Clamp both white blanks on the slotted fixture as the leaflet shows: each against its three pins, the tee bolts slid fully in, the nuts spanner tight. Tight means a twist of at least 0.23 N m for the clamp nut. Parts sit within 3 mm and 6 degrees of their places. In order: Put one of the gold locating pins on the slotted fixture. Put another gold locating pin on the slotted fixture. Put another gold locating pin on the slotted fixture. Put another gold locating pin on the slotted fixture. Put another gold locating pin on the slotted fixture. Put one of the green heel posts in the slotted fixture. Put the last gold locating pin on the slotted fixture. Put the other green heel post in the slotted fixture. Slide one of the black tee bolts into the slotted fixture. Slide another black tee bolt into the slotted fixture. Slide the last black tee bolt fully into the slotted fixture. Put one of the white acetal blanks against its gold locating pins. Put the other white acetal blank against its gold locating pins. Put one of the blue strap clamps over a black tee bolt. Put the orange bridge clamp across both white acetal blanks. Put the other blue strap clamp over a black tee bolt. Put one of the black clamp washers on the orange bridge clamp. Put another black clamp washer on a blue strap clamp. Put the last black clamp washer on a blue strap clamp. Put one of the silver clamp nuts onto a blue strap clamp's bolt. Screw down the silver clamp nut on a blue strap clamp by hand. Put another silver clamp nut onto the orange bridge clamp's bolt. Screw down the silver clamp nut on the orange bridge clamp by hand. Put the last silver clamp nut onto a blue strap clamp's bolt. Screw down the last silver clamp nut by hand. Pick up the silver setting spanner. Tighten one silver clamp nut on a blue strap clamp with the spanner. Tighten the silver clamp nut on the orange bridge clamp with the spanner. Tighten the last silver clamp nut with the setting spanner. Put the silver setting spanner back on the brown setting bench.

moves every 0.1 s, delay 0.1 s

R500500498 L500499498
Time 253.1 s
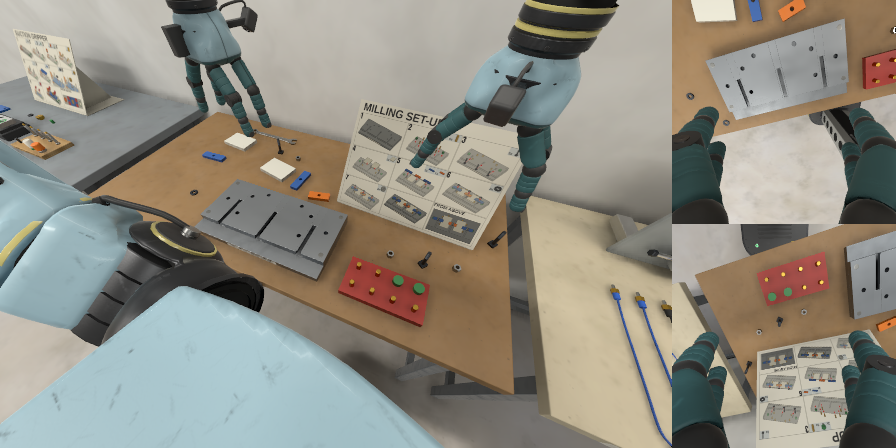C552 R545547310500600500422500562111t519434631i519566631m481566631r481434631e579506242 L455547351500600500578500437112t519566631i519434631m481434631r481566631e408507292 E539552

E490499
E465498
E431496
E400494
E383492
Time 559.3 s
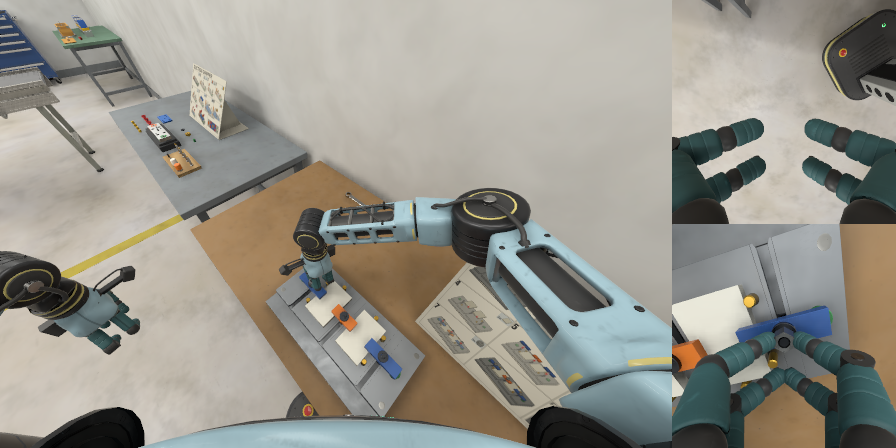C550 R488645324500600500460500592010t519487630i519514630m481506627r481495627e558563303 L389626286500600500582500442029t519523609i519477609m481477609r481523609e377549213 E500550

R501499487500576500500e501501500
R498499487500577500500
R496499488499577500500
R494499489500577500500
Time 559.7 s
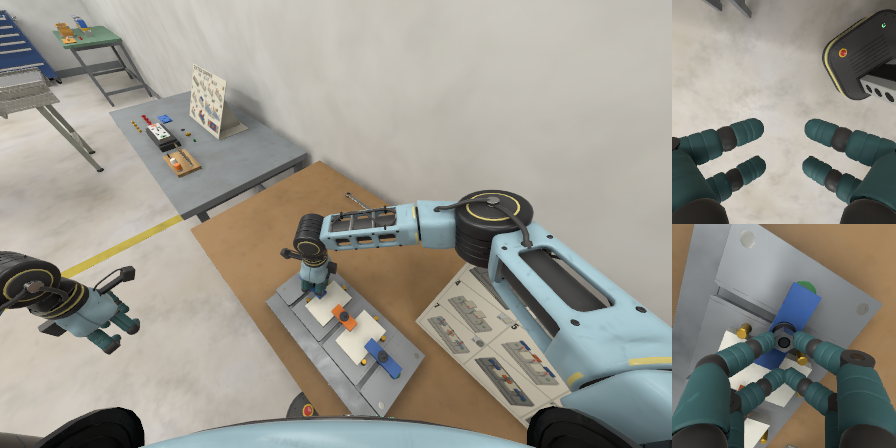C550 R488645320500600500540500592010t519487630i519514630m481506627r481495627e559564303 L389626286500600500582500442029t519523609i519477609m481477609r481523609e377549213 E500550

R493499491500573500500e495507498
R495499493500553500500e495503499
R497499496500531500500t500514494i499476487
hold
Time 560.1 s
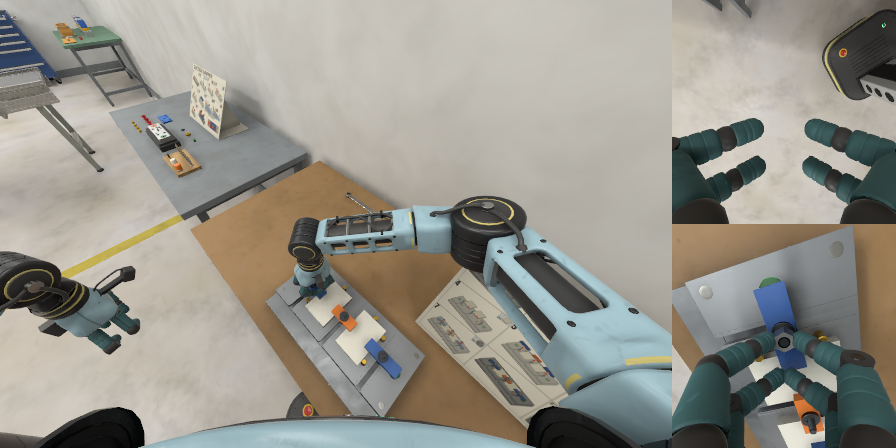C550 R486646318500600500590500543010t519487630i519514630m481506627r481495627e558567302 L389626286500600500582500442029t519523609i519477609m481477609r481523609e377549214 E500550

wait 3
Rt500511496i499482491m500490495r500510495
Rt500504499i500494498m500497499r500503499
Rt500499500i500501500m500501500r500499500
Rt500497500i500503500m500503500r500497500
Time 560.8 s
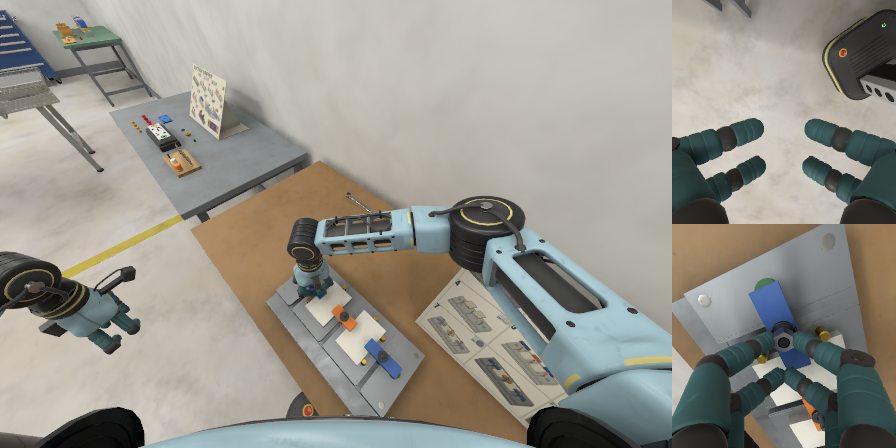C550 R486646318500600500593500537012t519486630i519515630m481507627r481494627e557567303 L389626286500600500582500442029t519523609i519477609m481477609r481523609e377549214 E500550

R501499499t500496500i500503500m500504500r500496500
hold
hold
Ri500502500m500505502r500494502
R502499499500496500500t500499500m500507502r500492502
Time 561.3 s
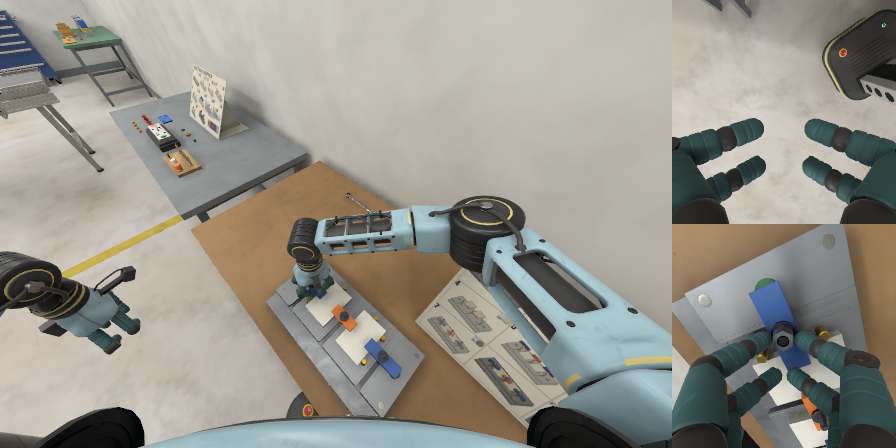C550 R486645318500600500593500537019t519482631i519518631m481510627r481490628e557567303 L389626286500600500582500442029t519523609i519477609m481477609r481523609e377549214 E500550

R504499501500476500500m500507503r500492503
R507499504500453501500m500506502r500494502
R509500506500434501500t500499500i500501500e503493502
R509500509500424501500
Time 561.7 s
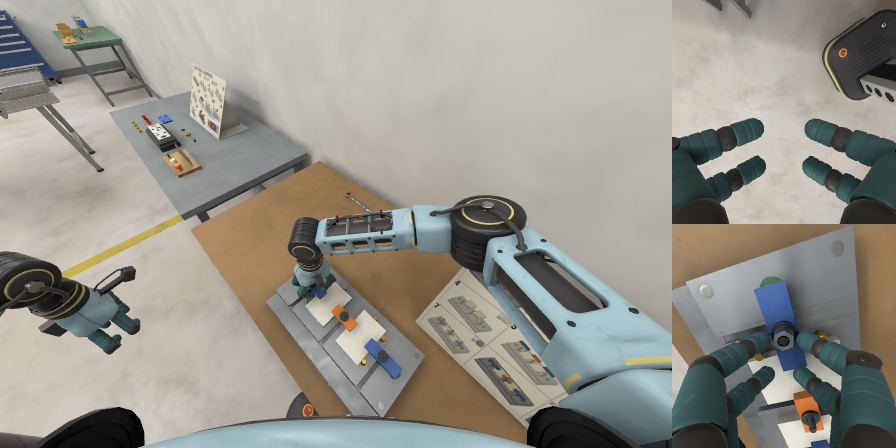C550 R487645318500600500584500554022t519481631i519519631m481517630r481482630e558566303 L389626286500600500582500442029t519523609i519477609m481477609r481523609e377549214 E500550

R507500510500421500500
R505499511500419500500
R502499512500419500500e494495501
R499499512500419501500r500499500
